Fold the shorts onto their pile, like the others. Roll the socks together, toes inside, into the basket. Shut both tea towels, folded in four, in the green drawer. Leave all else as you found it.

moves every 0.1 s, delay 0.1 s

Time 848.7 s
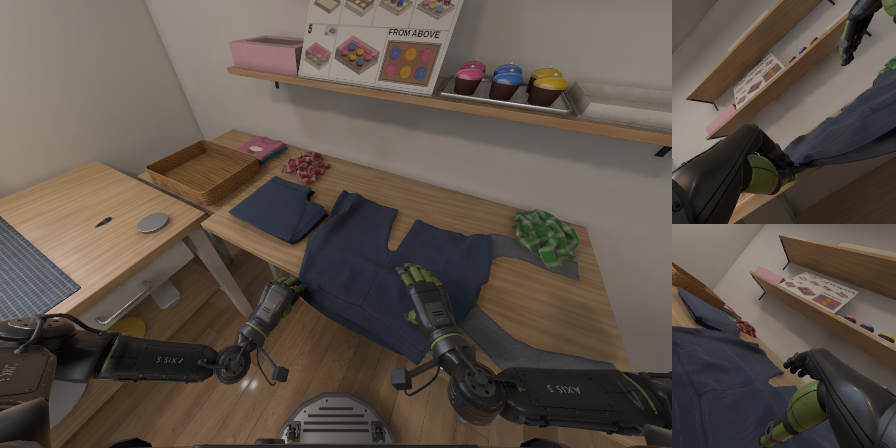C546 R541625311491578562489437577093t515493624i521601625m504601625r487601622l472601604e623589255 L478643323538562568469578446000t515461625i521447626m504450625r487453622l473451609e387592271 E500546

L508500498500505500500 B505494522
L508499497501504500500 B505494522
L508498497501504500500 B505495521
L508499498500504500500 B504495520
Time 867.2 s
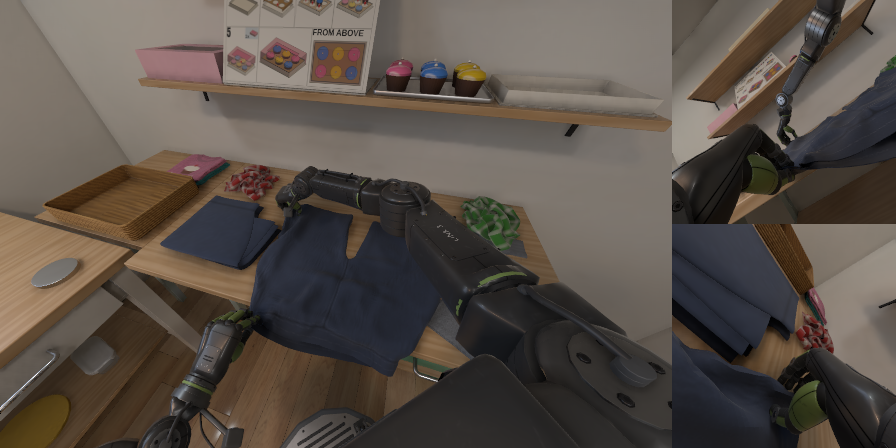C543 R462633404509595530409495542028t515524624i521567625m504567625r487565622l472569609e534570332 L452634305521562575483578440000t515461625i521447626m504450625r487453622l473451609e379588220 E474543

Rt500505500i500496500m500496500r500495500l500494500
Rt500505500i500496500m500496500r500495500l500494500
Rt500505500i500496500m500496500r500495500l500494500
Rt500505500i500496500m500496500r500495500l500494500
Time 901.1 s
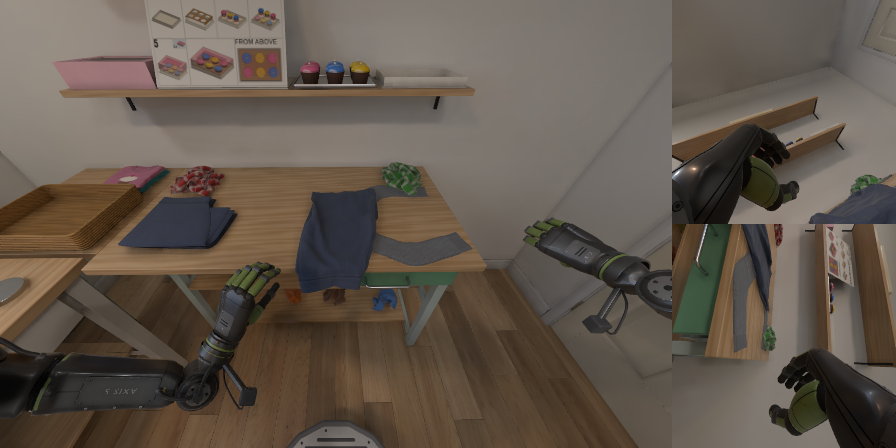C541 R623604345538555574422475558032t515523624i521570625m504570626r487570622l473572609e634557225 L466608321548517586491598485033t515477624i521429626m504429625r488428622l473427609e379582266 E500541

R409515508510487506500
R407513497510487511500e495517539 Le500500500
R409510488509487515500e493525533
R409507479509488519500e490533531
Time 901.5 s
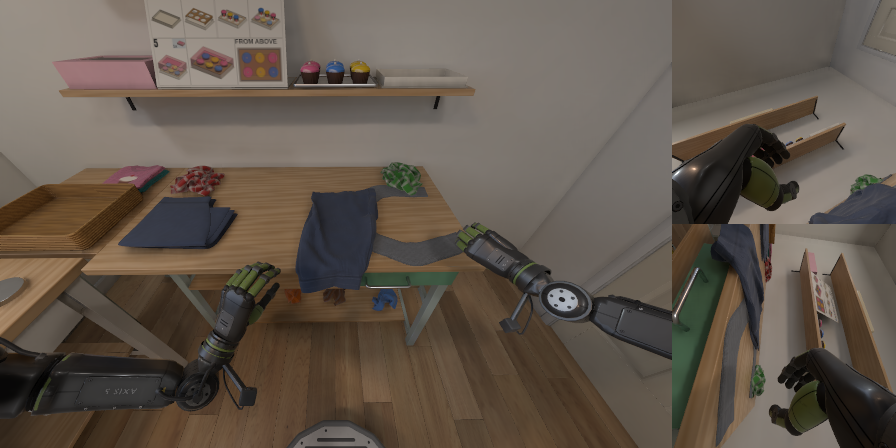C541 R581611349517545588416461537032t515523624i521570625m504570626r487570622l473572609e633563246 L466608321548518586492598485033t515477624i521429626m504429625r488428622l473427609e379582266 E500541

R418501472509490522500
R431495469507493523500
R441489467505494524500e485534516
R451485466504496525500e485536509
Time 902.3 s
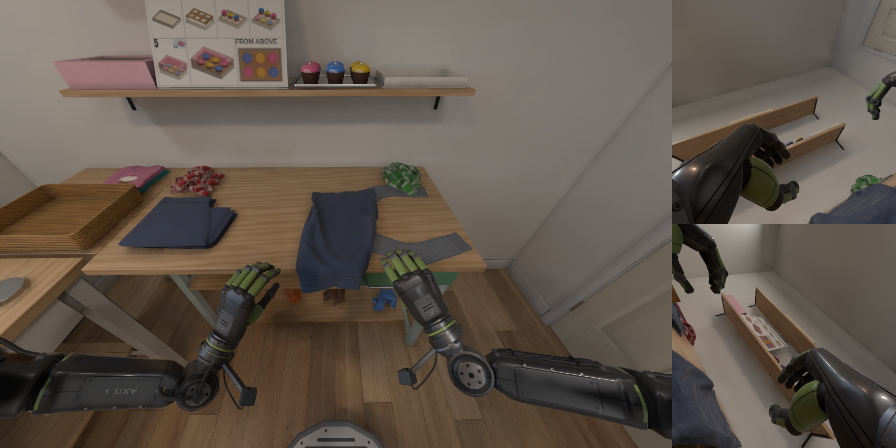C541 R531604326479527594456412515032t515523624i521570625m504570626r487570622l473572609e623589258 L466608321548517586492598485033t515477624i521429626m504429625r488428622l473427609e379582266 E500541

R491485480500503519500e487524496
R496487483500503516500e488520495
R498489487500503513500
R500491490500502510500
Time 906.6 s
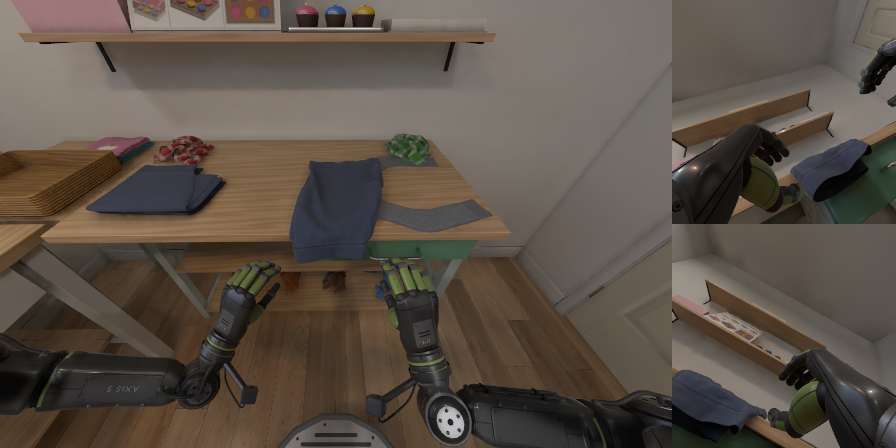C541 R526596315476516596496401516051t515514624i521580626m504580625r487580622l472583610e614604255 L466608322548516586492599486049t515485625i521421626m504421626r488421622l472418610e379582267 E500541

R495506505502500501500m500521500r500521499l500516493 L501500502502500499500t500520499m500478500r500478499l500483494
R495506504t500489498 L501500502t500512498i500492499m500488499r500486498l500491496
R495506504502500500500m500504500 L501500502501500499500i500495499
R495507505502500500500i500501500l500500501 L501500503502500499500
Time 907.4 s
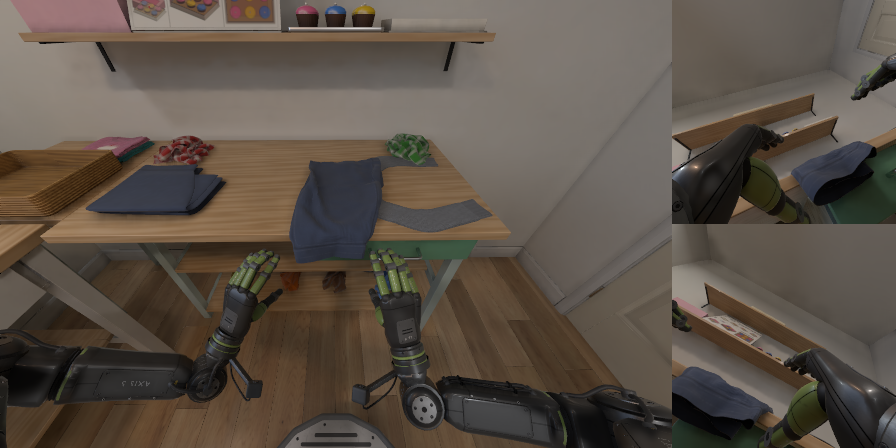C541 R521601319476510597498401510096t515488623i521605625m504606626r487607622l472604603e609609258 L467608324549510587495599491096t515512623i521396625m504394625r487393621l472396602e382584269 E500541

R496506504502500501500 L501500502502499499500
R496506505502500501500l500499501 L501500502
R495506505 L501500502501500499500
R495506504502500500500l500500501 L501500502502500499500
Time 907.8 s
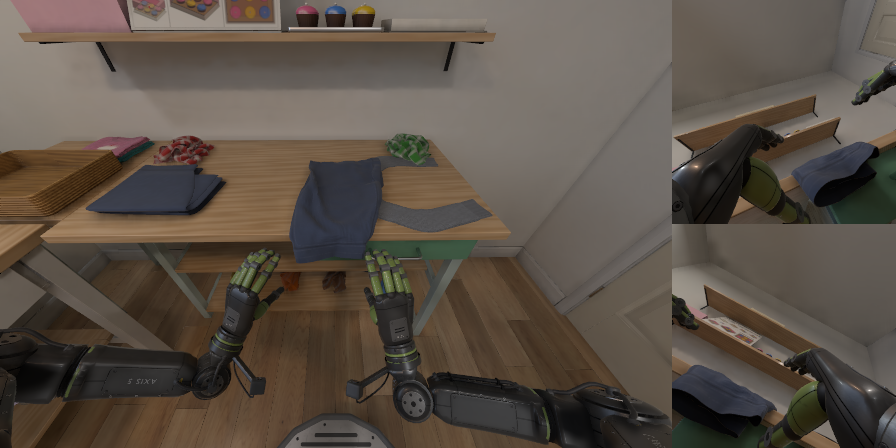C541 R519604322476507597499400507096t515488623i521605625m504606626r487607622l472604602e606611259 L467608325548508587496600493096t515512623i521396625m504394625r487393621l472396602e383585270 E500541

R495506504l500501500 L501500502
R495506505501500501500 L501499502502500499500
R496506505502500501500 L501499502
R496506504 L501500502501500499500
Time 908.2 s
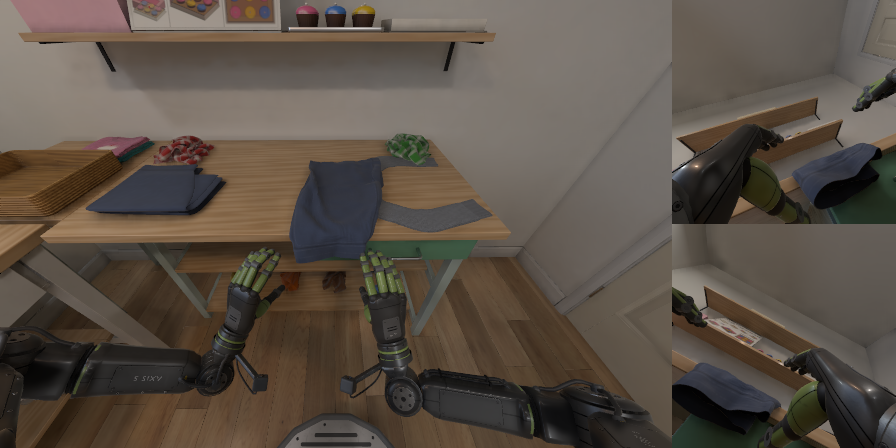C541 R517607324476505597499400505096t515488623i521604625m504606626r487607622l472604602e602613260 L468608326549505587498600496096t515512623i521396625m504394625r487393621l472396602e384586271 E500541

R497504502501500500500
hold
L500499500
hold
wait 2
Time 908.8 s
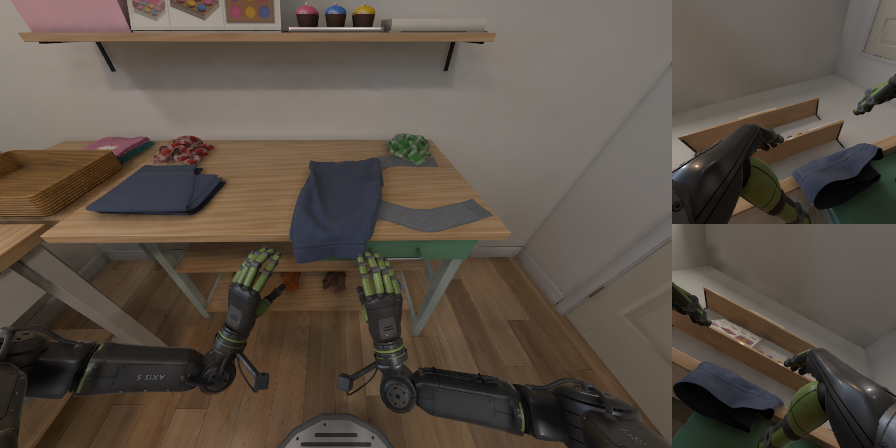C541 R516608324476503597500400503096t515488623i521604625m504606626r487607622l472604602e600615261 L467608326549504587498600496096t515512623i521396625m504394625r487393621l472396602e384587272 E500541

L501499499
L502499499
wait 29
Lt501498501i501497499m500496500r500497499l499499500
Lt499485502i502494498m500486496r498486495l496493496
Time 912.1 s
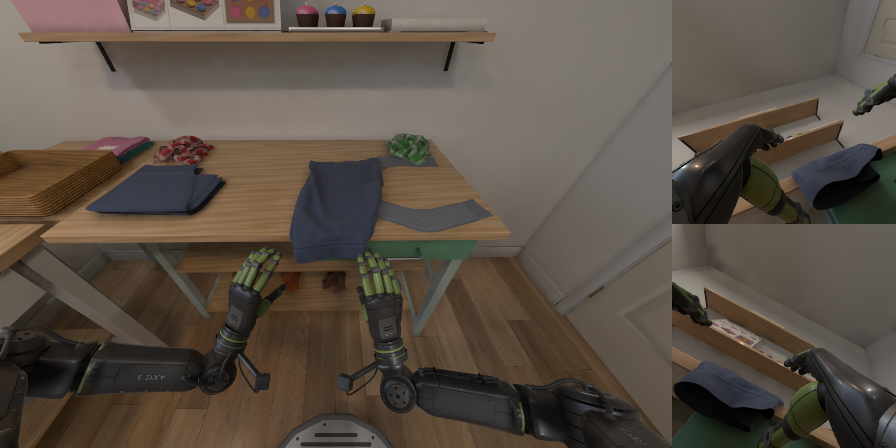C541 R516608324476503597499400503096t515488623i521604625m504606626r487607622l472604602e600615261 L468608326549504587498600496096t515512623i521395624m504393625r487392621l472395602e385587272 E500541

Lt498474504i502494498m500486496r498486494l497495497
Lt497465503i501494497m500487495r498487493
Lt498475501i500494497m500492497r499491495l498496497
Lt501480498i501491495m500494498l498496497
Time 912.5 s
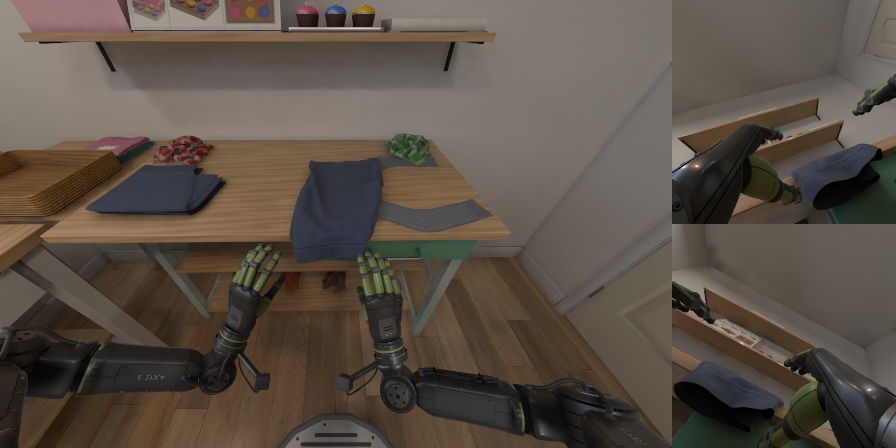C541 R516608324476503597499400503096t515488623i521604625m504606626r487607622l472604602e600615261 L468608326549504587498600496084t513481628i523388622m504377620r485376614l469390599e385587272 E500541

Lt502486498i501489494m500496499l499496497
Li501489494m500496500l499497497
Lt501494499m501496500
Lt501496499m501497499l499498498
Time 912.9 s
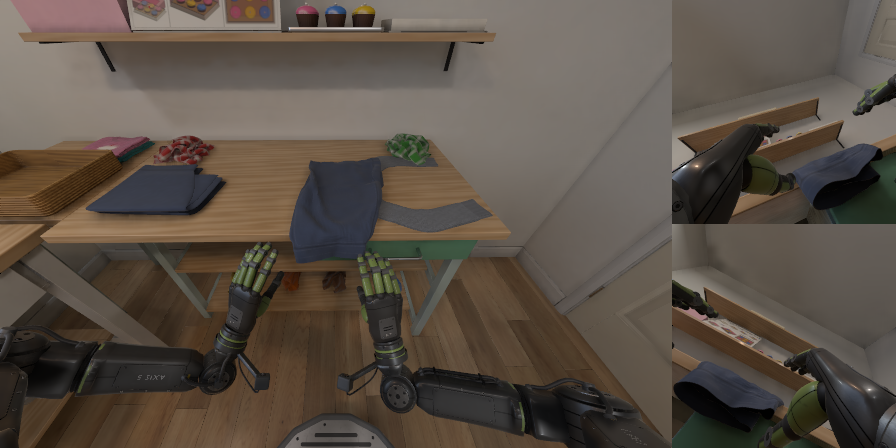C541 R516608324476503597499400503096t515488623i521604625m504606626r487607622l472604602e600614261 L468608326549504587498600496077t514465626i524375614m504370619r485372612l468387596e385587272 E500541

Lt500498499m500499499
Lt500501500l499496497
hold
Rt501502501i500503499m500504499r500502500l500501500 Ll500499499
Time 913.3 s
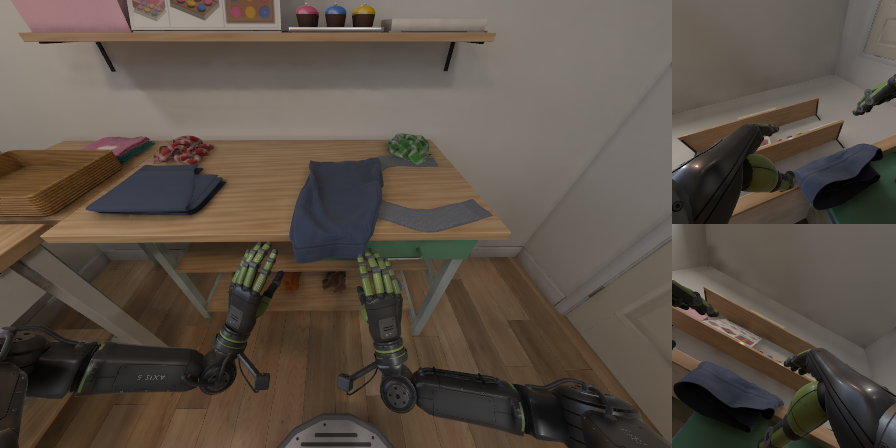C541 R516608324476503597499400503096t515488623i521604625m504606626r487607622l472604602e600614261 L468608326549504587498600496076t515463625i524375614m504369618r485372612l467385595e385587272 E500541

Rt499516502i501506498m500514496r499514495l496507495 Lt500502500
Rt498527504i501506498m500514496l497505496
Rt497532503i501506498m500513496r498514494
Rt500529500i501506497m500509497r499509495l498504497
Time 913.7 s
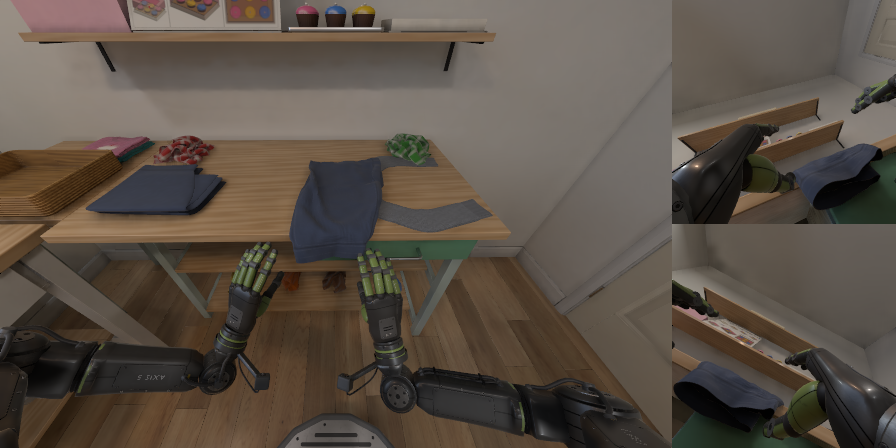C541 R516608324476503597499400503092t513508626i522610623m504620622r486620617l470607600e600614261 L468608326549504587498600496078t515465625i524375614m504369618r485372612l467385595e385587272 E500541

Rt502526498i501506497m500507498r499506496
Rm500505498
Rt501509498i501506497m500505499l499504497
Ri500506497l499504497
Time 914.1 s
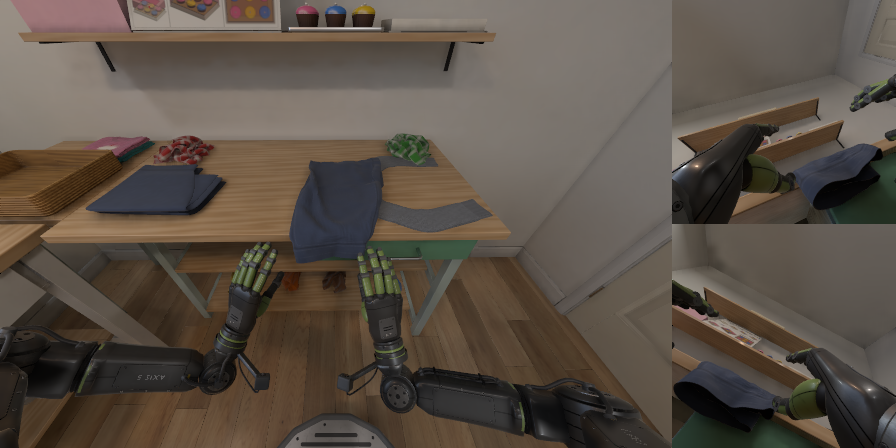C541 R516608324476503597499400503070t515537625i523615620m504629619r485627612l468609599e600614261 L468608326549504587498600496078t515465625i524375614m504369618r485372612l467385595e385587272 E500541

Ri500506497l499504497
Rt500501500i500506497l499504497
Ri501506497l499503497
Ri501506496
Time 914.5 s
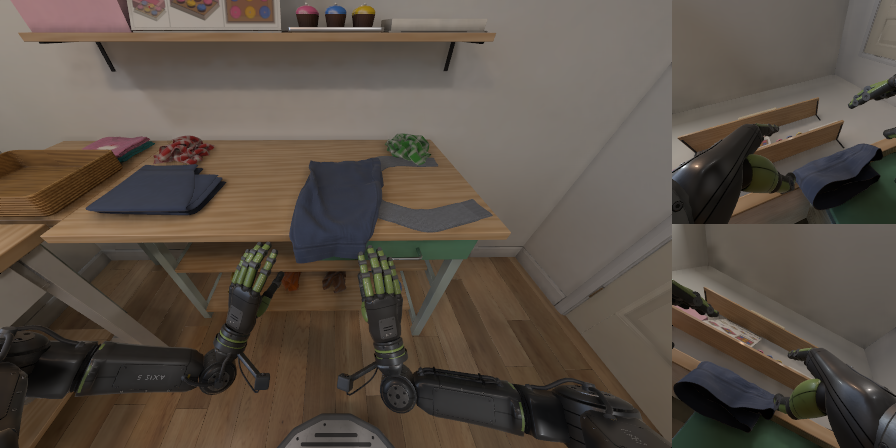C541 R516608324476503597499400503072t515540624i523622616m504632619r485627612l467614596e600614261 L468608326549504587498600496078t515465625i524375614m504369618r485372612l467385595e385587272 E500541

Rt500501499
R500504503503500501500l499503497 L500504503504500499500
R499512508509500502500t500500499e487505509 L500513507509500496500
R498518511513500503500e480508512 L501518509511500494500
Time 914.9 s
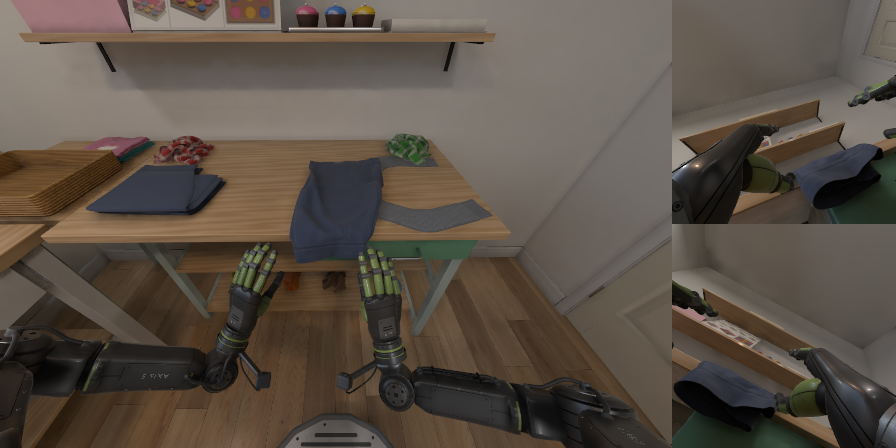C541 R516610326476500597501400500073t515541623i524625614m504632619r485627612l467613597e600615262 L468610327549499587500600501078t515465625i524375614m504369618r485372612l467385595e385588273 E500541

R497519511513500504500t500501500e477509511 L502520510512500493500
R497519511513500503500 L502519510512500493500
R498518511513500503500 L501519510512500493500
R498518511513500503500 L501519510512500494500e531528504
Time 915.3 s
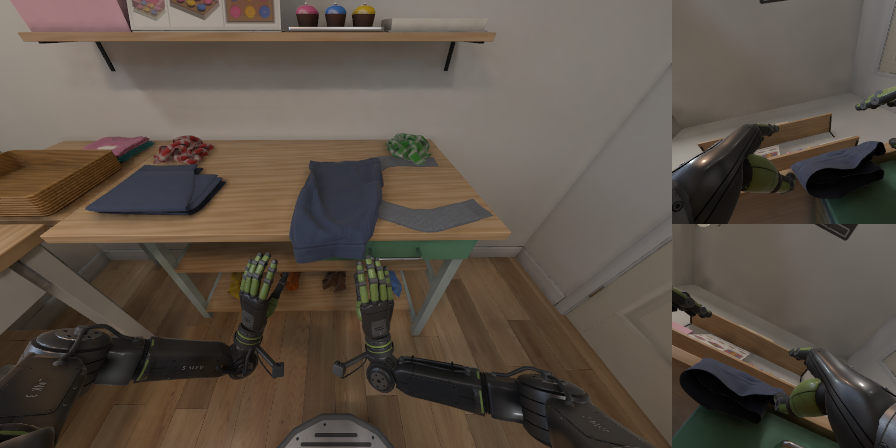C541 R515617330477479595505402479072t515541623i524625614m504632619r485627612l467613596e590618266 L468618331548479585510598519078t515465625i524375614m504369618r485372612l467385595e396598277 E500541

R497518511513500503500t500499500 L502519510512500494500e534530499
R498513508509500502500 L501514507509499495500e527523498
R500505503504501501500 Le512510499
R501501500 L500500500
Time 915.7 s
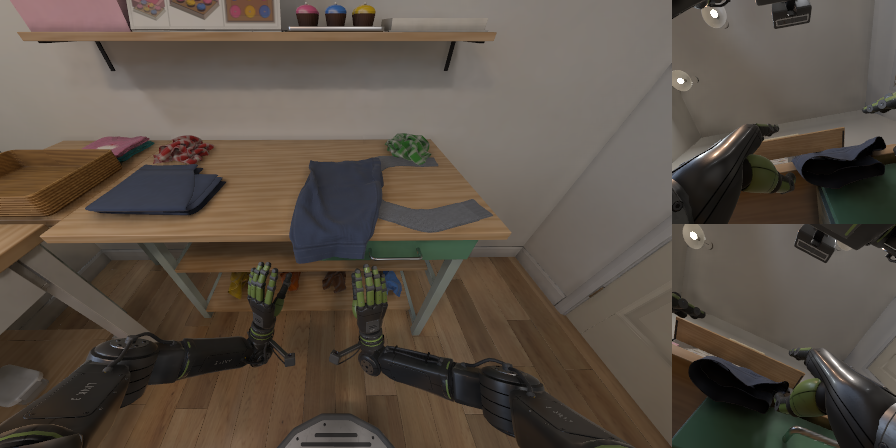C541 R514623334478462590509407463073t515541623i524625614m504632619r485627612l467613596e576622270 L468624335545462581518592533078t515465625i524375614m504369618r485372612l467385595e410610278 E500541

hold
hold
R500499501 L501499501
R500499503 L502499503
R499499505 L503499504
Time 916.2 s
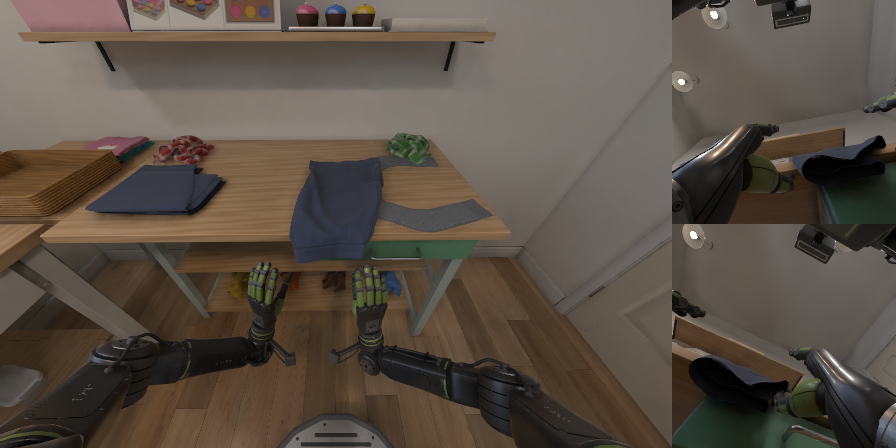C541 R514623334478462590509407464073t515540623i524625614m504632619r485627612l467613596e576622270 L468624335545462581518593533078t515465625i524375614m504369618r485372612l467385595e410610278 E500541

R499499505 L503499504e503502499
R499499504 L503499505e503503498
R499499504 L503499504e503503499
R499499504 L503499504e503502500
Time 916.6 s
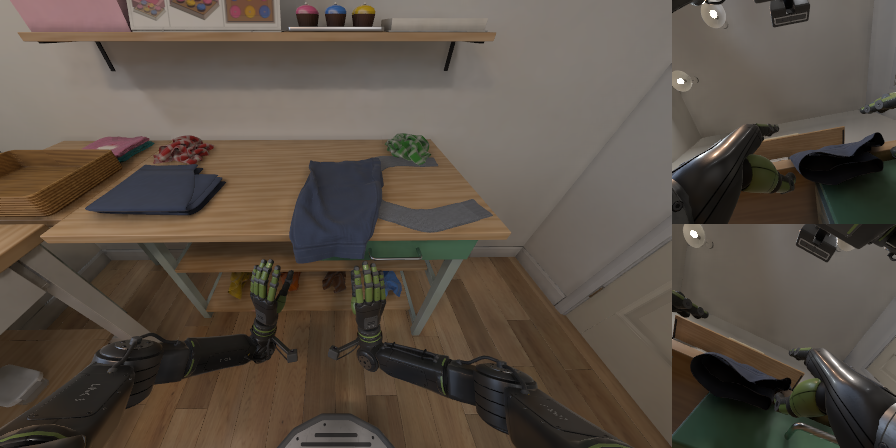C541 R513623336478462590509407463073t515540623i524625614m504632619r485627612l467613596e575622271 L470624337545462581518593533078t515465625i524375614m504369618r485372612l467385595e412611278 E500541

R499499504 L503499504e503502500
R499499504 L503499505e504501501
R499499505 L503499504e504501501
R499499505 L503499504
